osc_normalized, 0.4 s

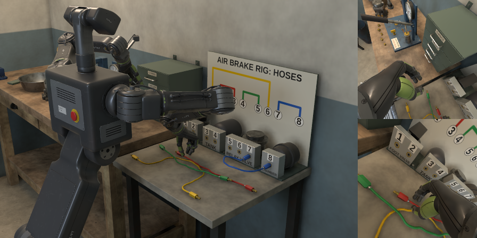R 434 -73 30, -1 0 -100, 100 -10 -1, 16, tips 15 32 124, 24 62 125, 6 62 125, -10 40 66, -21 39 59. L 398 179 295, 41 -44 -80, -18 -90 40, 16, tips 15 -31 124, 23 -62 126, 6 -62 125, -10 -40 66, -21 -39 59. Base. Camera -742 -1230 816, 65 67 -36, 71 -70 -1

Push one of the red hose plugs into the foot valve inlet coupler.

[0.013, 0.005, -0.072, -0.011, 0.000, 0.000, 0.68, 0.000, 0.000, 0.000, 0.000, 0.000, 0.000, 0.000, 0.000, 0.000, 0.000, 0.000, 0.000, 0.000, 0.000, 0.000, 0.001, 0.002, -0.001, 0.000, 0.000, 0.000, 0.67, 0.000, 0.000, 0.000, 0.000, 0.000, 0.000, 0.000, 0.000, 0.000, 0.000, 0.000, 0.000, 0.000, 0.000, 0.000, 0.000, 0.000, 0.000]
